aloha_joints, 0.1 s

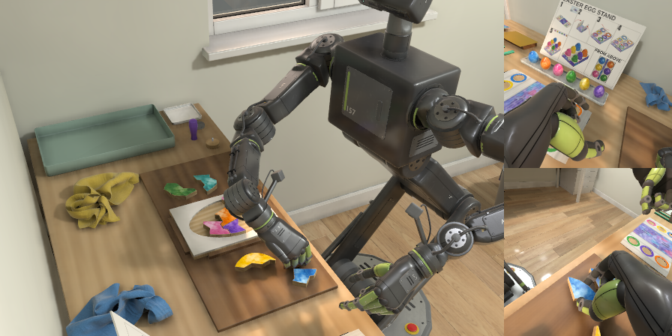R joints 67 -7 -71 52 100 -82 -48, 410 151 31, -32 -9 -94, -28 96 1, 11, tips 15 28 124, 15 65 125, 7 45 63, -10 43 56, -22 41 51. L joints 52 100 -74 124 27 -14 127, 444 361 132, 44 -66 -61, -83 -56 1, 38, tips 15 -10 124, 15 -83 125, 7 -43 74, -10 -40 66, -22 -40 59. Torso joints 348. Base. Camera 1010 867 953, -45 -68 -58, -84 55 0
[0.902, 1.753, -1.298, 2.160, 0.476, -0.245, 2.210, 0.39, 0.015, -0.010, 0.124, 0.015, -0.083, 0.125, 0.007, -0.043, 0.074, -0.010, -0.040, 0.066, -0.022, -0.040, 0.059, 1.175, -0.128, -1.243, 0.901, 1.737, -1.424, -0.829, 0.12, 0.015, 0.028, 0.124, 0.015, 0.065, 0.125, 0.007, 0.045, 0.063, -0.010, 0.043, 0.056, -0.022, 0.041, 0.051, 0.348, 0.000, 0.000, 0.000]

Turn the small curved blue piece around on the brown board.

[0.901, 1.754, -1.296, 2.159, 0.479, -0.243, 2.208, 0.39, 0.015, -0.010, 0.124, 0.015, -0.082, 0.125, 0.007, -0.043, 0.073, -0.010, -0.040, 0.066, -0.022, -0.040, 0.059, 1.183, -0.126, -1.269, 0.896, 1.761, -1.410, -0.835, 0.00, 0.015, 0.035, 0.122, 0.016, 0.058, 0.123, 0.007, 0.045, 0.063, -0.010, 0.043, 0.056, -0.021, 0.041, 0.051, 0.347, 0.000, 0.000, 0.000]
